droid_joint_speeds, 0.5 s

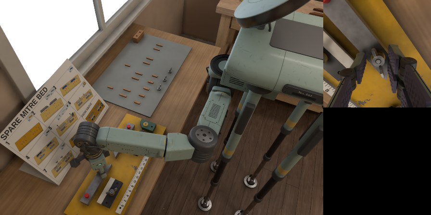R joints -98 100 85 79 81 97 -34, 538 498 65, 0 0 -100, 78 -62 0, 32. Torso joints 596. Base. Camera 160 802 1007, 24 -57 -79, -92 -40 1

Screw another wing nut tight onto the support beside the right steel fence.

[-0.04, 0.12, -0.13, 0.14, -0.12, 0.11, 0.01, 0.73, 0.000, 0.000, 0.000, 0.000]
